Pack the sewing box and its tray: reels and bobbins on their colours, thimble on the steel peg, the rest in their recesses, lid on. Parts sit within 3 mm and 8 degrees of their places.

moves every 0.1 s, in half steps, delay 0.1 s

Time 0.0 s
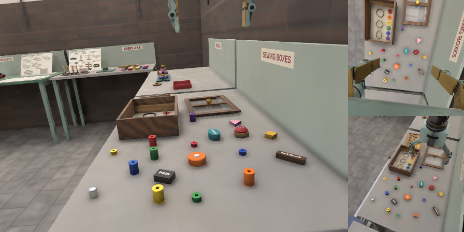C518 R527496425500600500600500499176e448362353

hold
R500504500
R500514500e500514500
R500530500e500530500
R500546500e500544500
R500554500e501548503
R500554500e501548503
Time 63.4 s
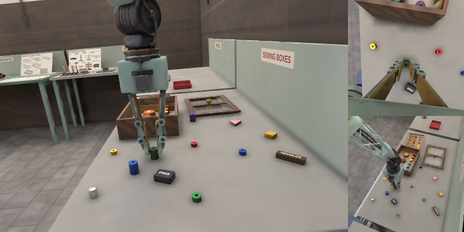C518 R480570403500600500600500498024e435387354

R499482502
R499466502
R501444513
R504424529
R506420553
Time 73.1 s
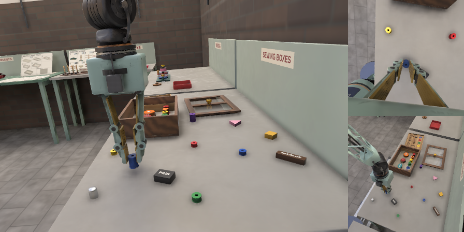C518 R468565388500600500600500498024e427378343

R522458596500500500500
R525464603
R527466604
R526468606
R528470609
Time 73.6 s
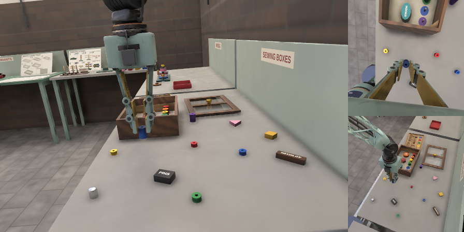C518 R473554411500600498600500498024e425381350

R528472609
R526474606
R526478608
R530488609
R528506609
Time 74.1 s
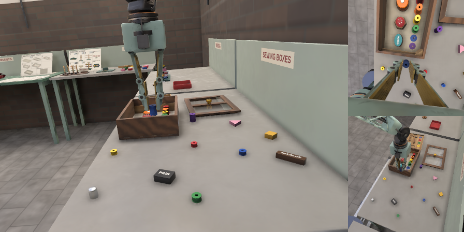C518 R480546438499600498600501498024e427389363

R526530602
R520552582
R514566554
R507562528
R505546510
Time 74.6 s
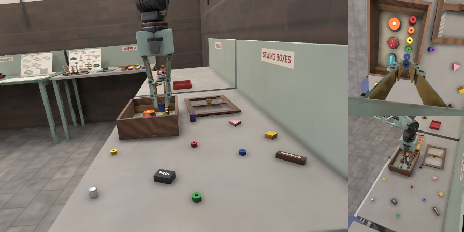C518 R485554460499600498600501498024e433404379

R502530501
R501516498
R500508500
hold
hold
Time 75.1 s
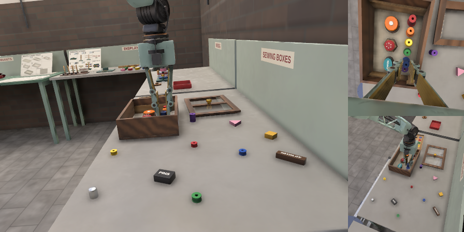C518 R485561462500600500600500498024e434407381

hold
R500502500
R500506500
R500510500
R500510500
R500510500
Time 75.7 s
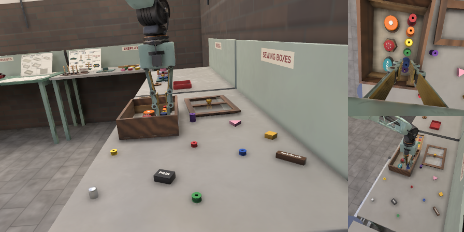C518 R485563462500600500600500498024e434407382

R500510500
R500512500
R500510500
R500510500
R500510500
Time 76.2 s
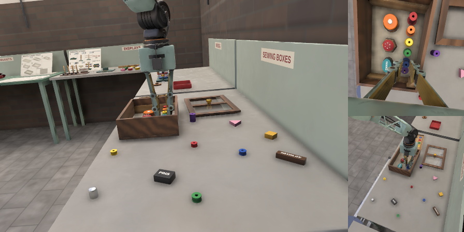C518 R485565462500600500600500498024e435408383

R500510500
R500510500
R500508500
hold
hold
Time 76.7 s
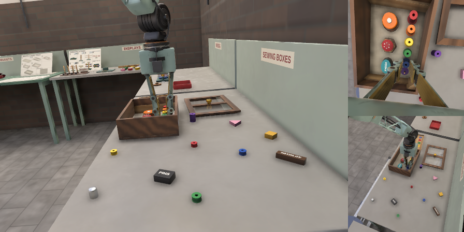C518 R485567462500600500600500498024e436410384

R500500500
hold
hold
hold
R500500500500500500510
R500500500500500500506
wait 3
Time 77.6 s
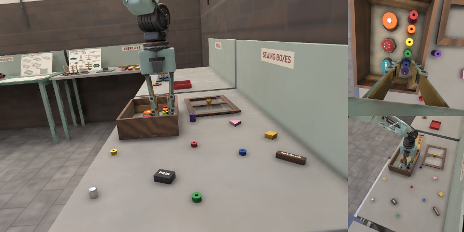C518 R485567462500600500600500498032e435409384

R500498500
R500490500
R500476500
R502456501
R507432505498500499500
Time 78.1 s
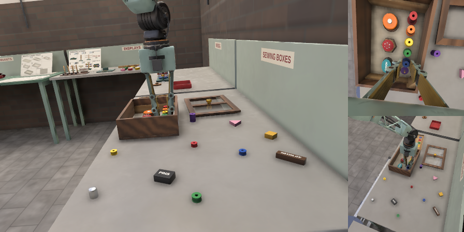C518 R485565462500600500600500498030e435408383

R518418509496500500500
R536416518494500500500
R560438527493500502500
R582470537493500502500
R593508543493500502500
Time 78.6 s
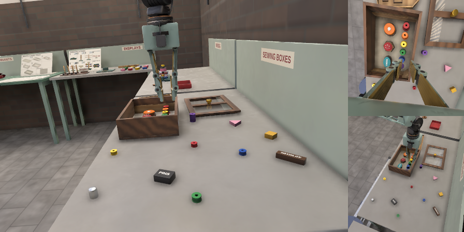C518 R494545466500600497600500498030e438409382

R591540543494500500500
R575562534494500498500
R551572523497500497500
R527568514499500497500
R512550507
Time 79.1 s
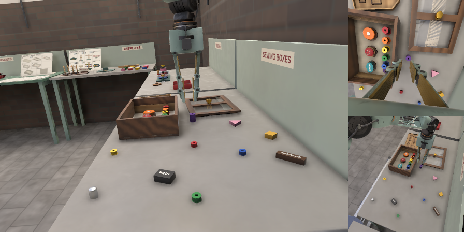C518 R511555475498600491600502498030e449428392

R504534501
R501518498501500496500
R500510500
hold
hold
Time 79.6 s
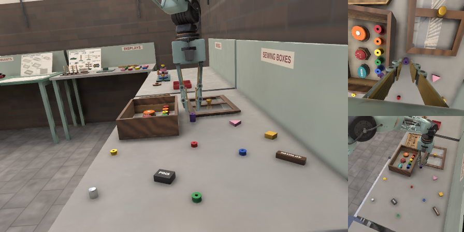C518 R513563475500600491600500498030e450433394

hold
R500508500500500500513
R500516500
R499526502
R499530502
